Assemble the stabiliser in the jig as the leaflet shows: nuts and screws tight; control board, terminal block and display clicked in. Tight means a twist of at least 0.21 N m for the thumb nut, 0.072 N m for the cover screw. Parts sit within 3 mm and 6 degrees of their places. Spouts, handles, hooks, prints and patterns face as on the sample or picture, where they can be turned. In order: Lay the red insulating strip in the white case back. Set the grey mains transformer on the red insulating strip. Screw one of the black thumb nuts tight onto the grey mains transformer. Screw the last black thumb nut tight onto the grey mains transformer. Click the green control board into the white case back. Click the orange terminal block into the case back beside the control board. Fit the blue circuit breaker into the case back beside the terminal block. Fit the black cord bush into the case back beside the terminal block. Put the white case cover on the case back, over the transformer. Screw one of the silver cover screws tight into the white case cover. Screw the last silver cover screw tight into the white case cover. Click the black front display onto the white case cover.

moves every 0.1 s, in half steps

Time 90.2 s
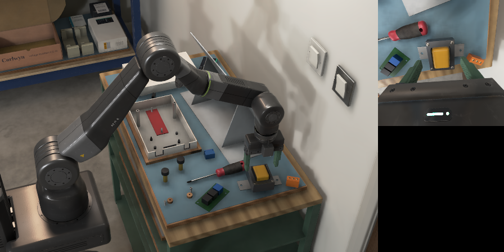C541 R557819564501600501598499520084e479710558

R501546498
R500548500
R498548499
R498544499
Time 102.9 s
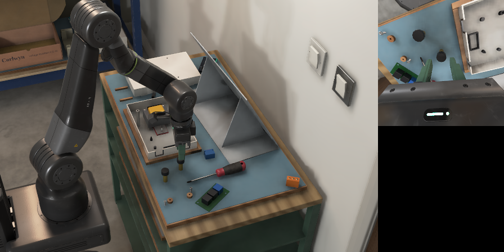C541 R494819579500600500487500599038e440687562

R498506499
R498518499
R500526500
R500528500503500499500
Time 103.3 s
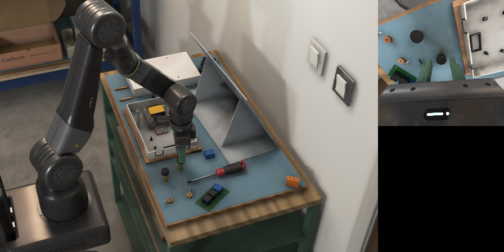C541 R494824580500600500487500599038e443689563

R498524499
R498516499
R498510499
hold
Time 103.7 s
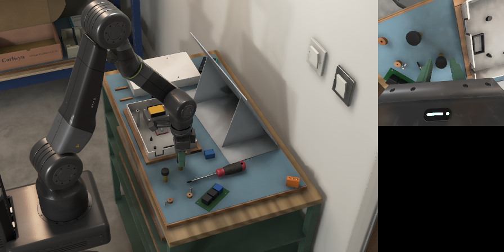C541 R494827580500600501487499599038e446690565

hold
R500498500500500500495
hold
R498498499500500500495
hold
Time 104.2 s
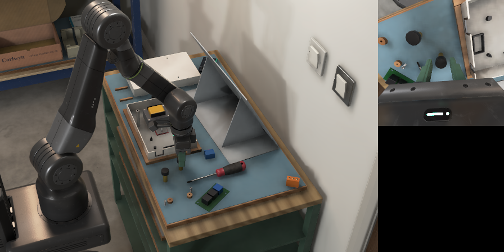C541 R494827580500600501487499599038e446690565

R498498499500500500495
R498500499500500500495
hold
R498498499500500500495
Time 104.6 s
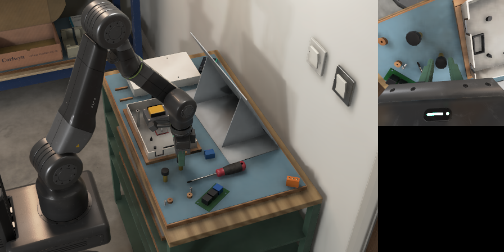C541 R494827579500600501487499599028e446690565

R500498500500500500495
R500498500500500500495
R498500499
R498500499500500500495
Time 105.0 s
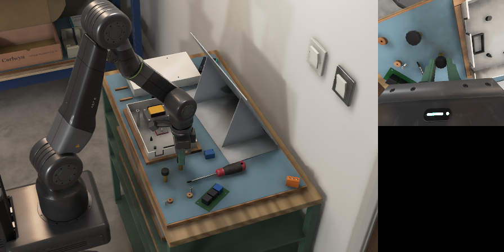C541 R494827580500600501487499599024e446690565

R498500499500500500495
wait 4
R498500499500500500504
hold
hold
R498478499
R498452499
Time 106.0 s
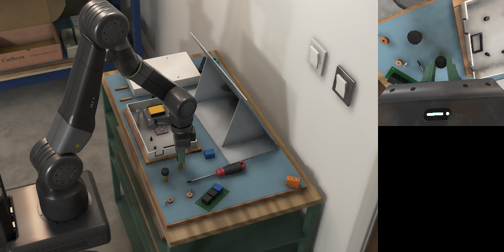C541 R494824580500600501487499599023e444690564

R498424503
R493410514500496500500
R482418544498486499500
R473442571500476500500
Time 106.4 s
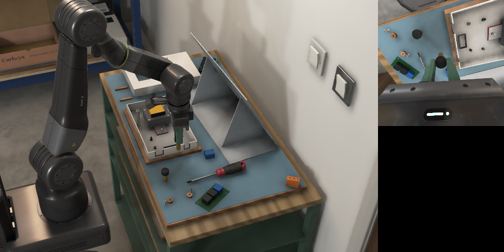C541 R491806586500600500480500598023e432684558

R465470590500470500500
R462490598500468500500
R462500600502466501500
R462500600502466501500
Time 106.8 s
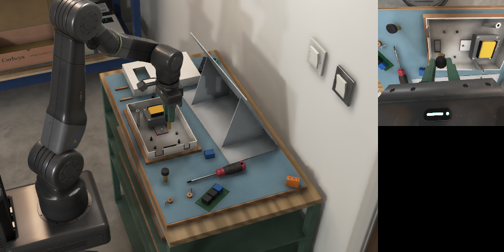C541 R483804608500600500456500590023e428684564

R462500600502468501500
R462500600502468501500
R462500600500466500500
R462500600501466498500
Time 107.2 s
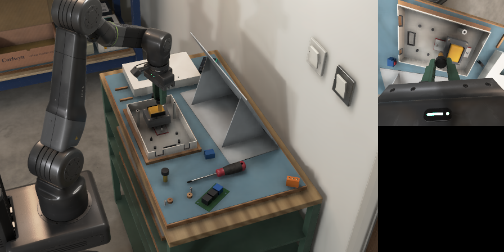C541 R475804631500600499434501575023e427688575

R461500599503468499500
R464502594502468501500
R471522577502474501500
R479544556502482501500
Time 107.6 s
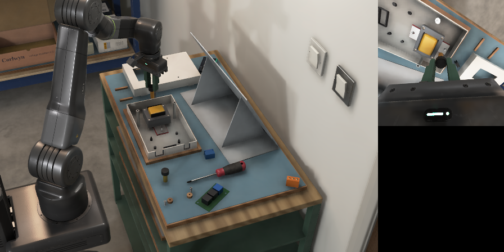C541 R467808650500600500420500560023e425693587

R489556526
R497558505500498500500
R499544497
R499524497
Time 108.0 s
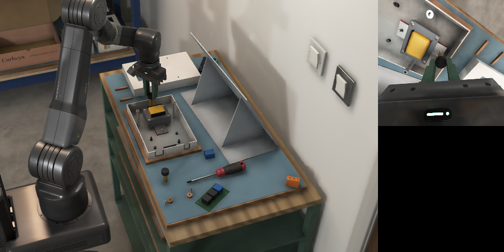C541 R466819653500600500418500558023e427698595

R499510497
R499504497
hold
hold
R499504497
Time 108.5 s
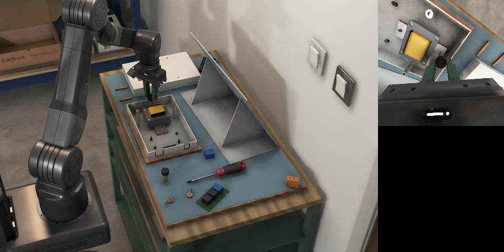C541 R466820653500600500418500558023e428699596

R499508497503500499500
R499510497
R499508497
hold
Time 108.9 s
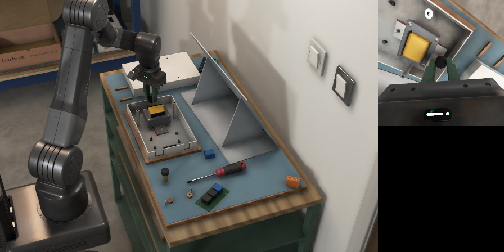C541 R466822653500600501418500558023e428700597

hold
hold
R498506499
R498512499500506500500
R499508497500546500500
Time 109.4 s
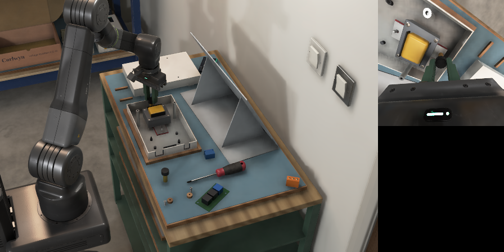C541 R466824653500600501419500558023e428700598

R499502497500588500500
R499502497500604500500
R499502497500608500500
R499502497500608500500
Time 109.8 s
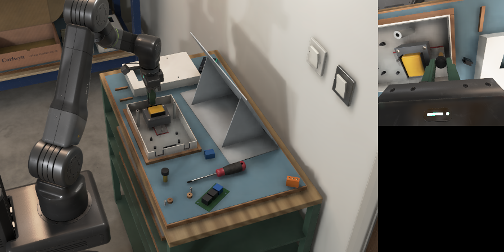C541 R467824653500600501470500595023e428700598

R499502497500608500500
R499502497500610500500
R499502497500610500500
R499502497500608500500
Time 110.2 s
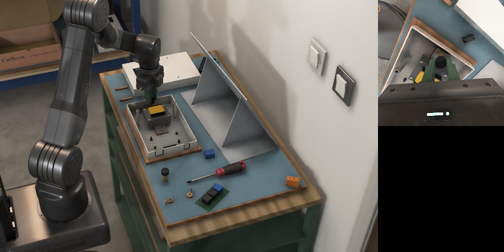C541 R467824653501600500559500581023e428700598

R499502497500608500500
R499502497500610500500
R499502497500610500500
R499502497500608500500
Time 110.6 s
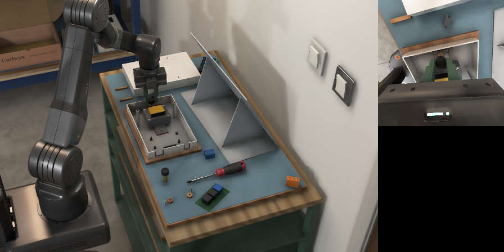C541 R466824652500600500599500510023e428700598

R499502497500608500500
R499502497500610500500
R499502497500610500500
R499502497500608500500
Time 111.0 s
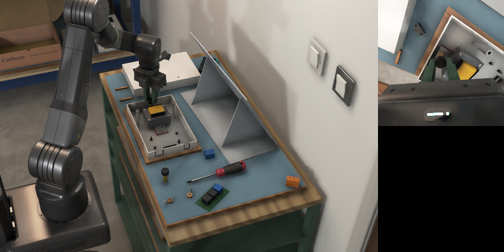C541 R466824652500600500575500434023e428701598

R499500497500608500500
R499500497500610500500
R499500497500610500500
R499500497500608500500
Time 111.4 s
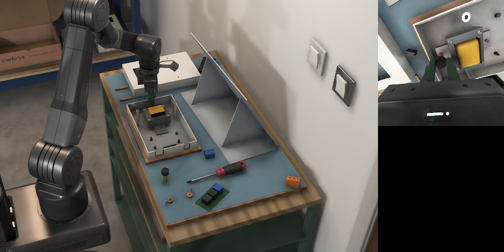C541 R466824653499600500511500401023e428700598

R499500497500608500500
R499500497500608500500
R499500497500608500500
R499500497500608500500
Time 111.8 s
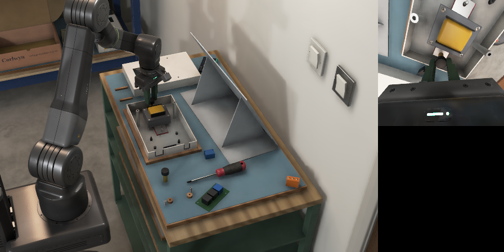C541 R466824653499600500427500432023e428700598

R499500497500608500500
R499500497500608500500
R499500497500600500500
R499500497500562500500
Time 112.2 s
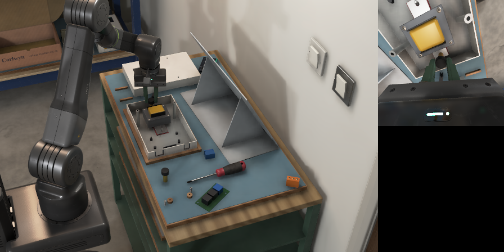C541 R466824653500600501400500506023e428700598

hold
hold
R499500497500500500500
R499500497500500500511
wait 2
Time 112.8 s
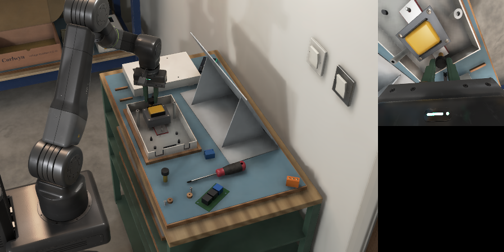C541 R466824653500600501401500515023e428700598

hold
hold
hold
R498498499500492500500
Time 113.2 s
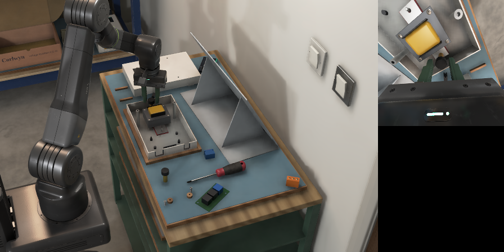C541 R466825653500600501401500515034e428701598

R498498499500454500500
R499498497500414500500
R499498497500396500500
R499498497500392500500
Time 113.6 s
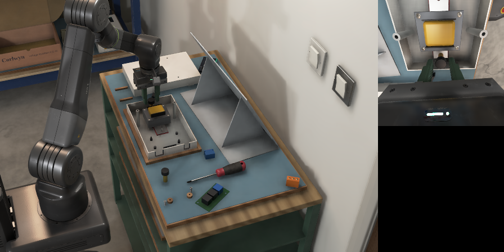C541 R466824653500600500413500452034e428701598

R500498500500390500500
R500498500500390500500
R499498497500392500500
R498498496502392501500
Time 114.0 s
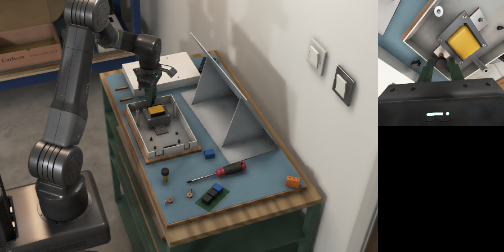C541 R466824653500600500478500403034e428701599

R499498497502392501500
R499500497500392500500
R499500497498392499500
R499498497500392500500
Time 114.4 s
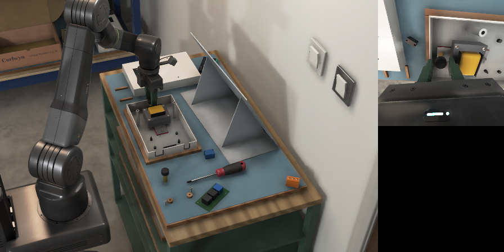C541 R466825652500600499557500418034e428701599

R501498498500392500500
R501498498500392500500
R498498499500392500500
R498498499500390500500
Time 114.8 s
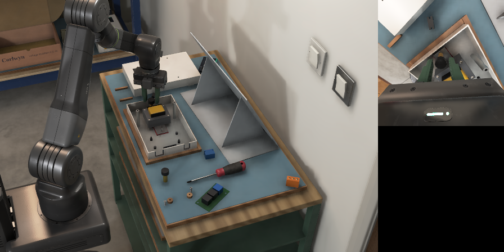C541 R466824653500600499599500487034e428701599

R499498497500390500500
R499498497500392500500
R499498497500392500500
R498500499500392500500
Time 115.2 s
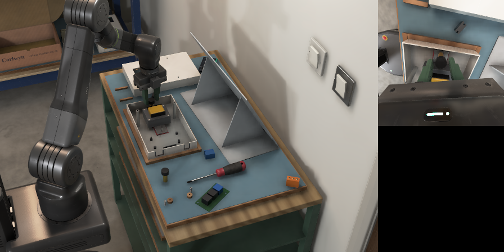C541 R466824653500600500576500565034e428701598

R498500499500392500500
R499498497500392500500
R499498497500392500500
R499498497500392500500
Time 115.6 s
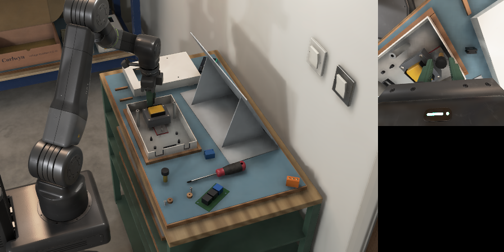C541 R466824653501600500513500599034e428701598

R498498499500392500500
R500498500502392501466
R501498498502390501500
R499498497500398500500
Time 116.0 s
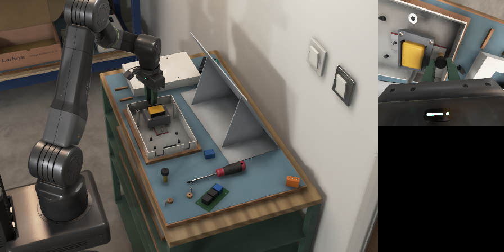C541 R467824653500600501428500569023e428700598

R499498497500438500500
R499498497500480500500
hold
hold
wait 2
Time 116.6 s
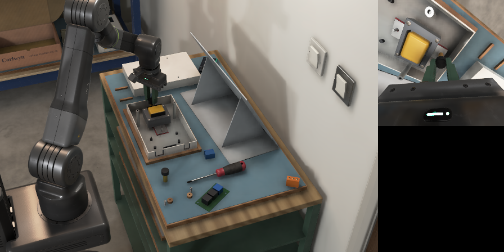C541 R467824653500600501417500556021e428701598

R499498497500546500500
R499498497500592500500
R499498497500606500500
R499498497500608500500
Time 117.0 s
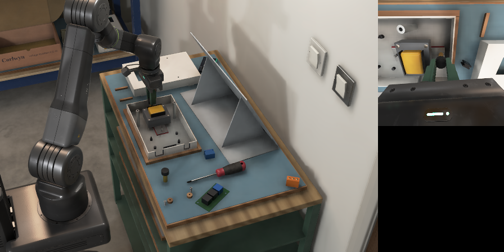C541 R467824653500600501468500595020e428701598

R499498497500610500500
R499498497500608500500
R499498497500608500500
R498498499498608499500
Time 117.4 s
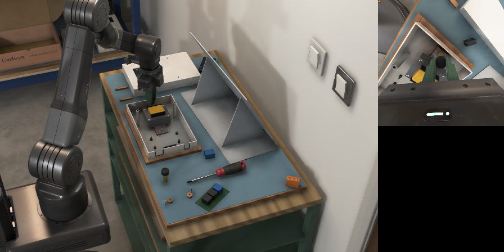C541 R467824653500600500549500587020e428701598

R498498499498608499500
R498498499500610500500
R498498499500610500500
R498498499500608500500
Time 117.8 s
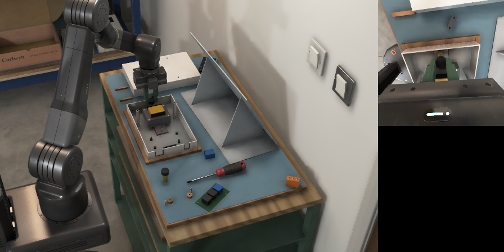C541 R466825652500600499598500522020e428701599

R498498499500608500500
R501498498500608500500
R501498498501608498500
R501498498501608498500
